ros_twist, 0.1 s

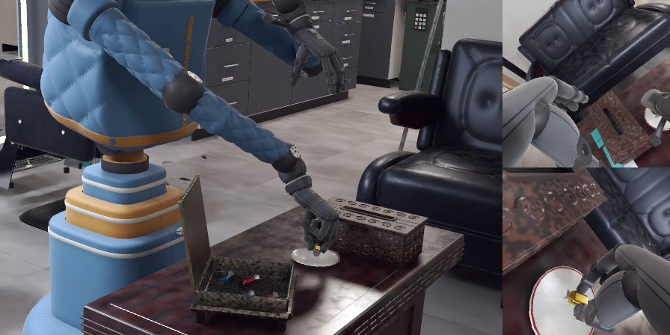R 598 23 44, 1 -16 -99, 99 16 -2, 4, tips 16 33 123, 25 61 125, 6 45 63, -14 43 57. L 479 164 394, 0 0 -100, -100 0 0, 96, tips 17 13 122, 29 -106 123, 6 -107 125, -18 -107 121. Camera 1401 -1458 710, -54 80 -28, 82 57 5

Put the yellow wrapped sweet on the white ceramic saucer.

right_twist: {linear: {x: -0.006, y: 0.007, z: -0.012}, angular: {x: 0.00, y: 0.00, z: 0.00}}
right_gripper: {position: 0.000}
right_thumb: {thumb_x: 0.000, thumb_y: 0.000, thumb_z: 0.000}
right_index: {index_x: 0.000, index_y: 0.000, index_z: 0.000}
right_middle: {middle_x: 0.000, middle_y: 0.000, middle_z: 0.000}
right_ring: {ring_x: 0.000, ring_y: 0.000, ring_z: 0.000}
left_twist: {linear: {x: 0.000, y: 0.000, z: 0.000}, angular: {x: 0.00, y: 0.00, z: 0.00}}
left_gripper: {position: 0.096}
left_thumb: {thumb_x: 0.000, thumb_y: 0.000, thumb_z: 0.000}
left_index: {index_x: 0.000, index_y: 0.000, index_z: 0.000}
left_middle: {middle_x: 0.000, middle_y: 0.000, middle_z: 0.000}
left_ring: {ring_x: 0.000, ring_y: 0.000, ring_z: 0.000}
